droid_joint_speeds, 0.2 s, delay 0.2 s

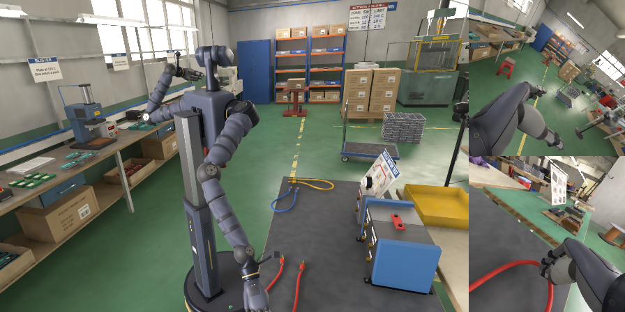R joints -62 17 42 60 -17 -16 133, -228 -701 39, 12 -28 -95, -55 -82 17, 0, tips 15 39 125, 23 47 124, 6 54 126, -10 41 57, -22 41 52. L joints 116 136 -40 138 107 -77 100, 228 432 712, 87 -40 -31, -40 -91 4, 96, tips 15 12 123, 21 -106 124, 4 -106 125, -13 -107 122, -28 -104 102. Torso joints 884. Base. Camera -612 -1141 867, 51 77 -38, 82 -57 -6

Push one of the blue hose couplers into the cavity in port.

[-0.01, -0.42, 0.80, 0.59, 1.33, -0.30, -1.93, 0.69, -0.001, -0.005, 0.001, -0.005, 0.007, -0.001, 0.000, 0.000, 0.000, 0.000, -0.001, 0.005, 0.000, 0.000, 0.000, -0.02, -0.01, 0.03, 0.01, 0.01, -0.01, 0.02, 0.00, 0.000, 0.000, 0.000, 0.000, 0.000, 0.000, 0.000, 0.000, 0.000, 0.000, 0.000, 0.000, 0.000, 0.000, 0.000, -0.002, 0.000, 0.000, 0.00]
